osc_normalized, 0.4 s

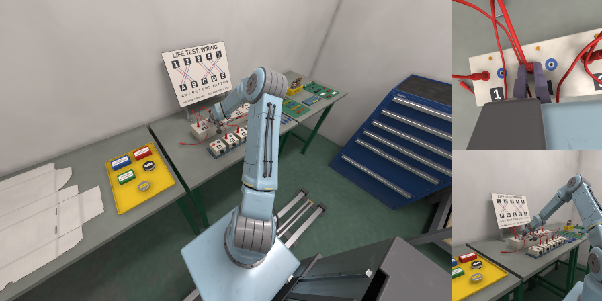R 667 -241 941, 72 -1 -70, -1 -100 0, 11. Base. Camera 4 137 1497, 54 -40 -74, -60 -80 0

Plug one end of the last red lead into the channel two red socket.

[0.000, 0.000, 0.000, 0.002, 0.006, 0.000, 0.43, 0.000, 0.000, 0.000]
